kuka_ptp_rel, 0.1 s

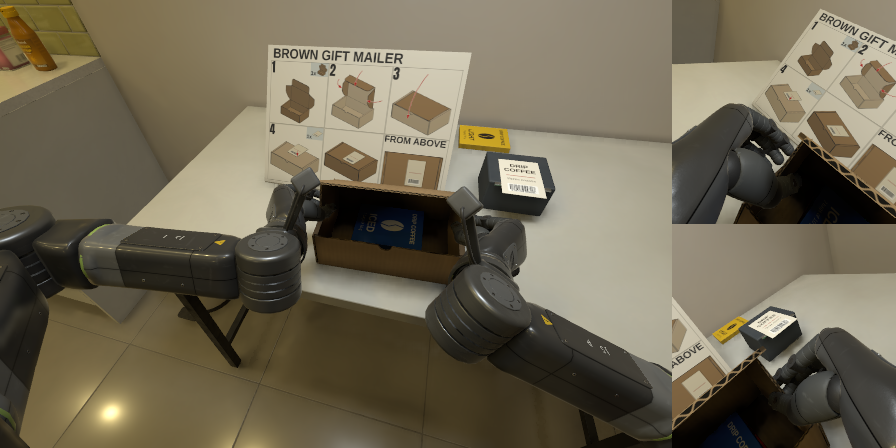R joints 62 22 -65 124 -10 -109 136, 543 -60 113, 75 38 -54, 49 -87 7, 0, tips 15 36 125, 22 54 127, 4 49 125, -13 48 121, -28 48 109. L joints 85 50 -88 133 8 -95 159, 543 174 114, 76 -39 -53, -49 -87 -7, 19, tips 15 -30 125, 21 -65 126, 4 -62 125, -13 -61 121, -28 -63 109. Torso joints 174. Base. Head 16 36. Camera 165 25 476, 66 22 -72, 27 -96 -5

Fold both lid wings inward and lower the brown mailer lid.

R: GRIP(0.0)
L: PTP_REL {A1 0.12, A2 0.70, A3 0.56, A4 2.07, A5 0.53, A6 -1.42, A7 -0.14}
L: GRIP(29.5)
L: SET_thumb({thumb_x 0.0, thumb_y 0.9, thumb_z 0.0})
L: SET_ring({ring_x 0.0, ring_y -0.9, ring_z 0.1})
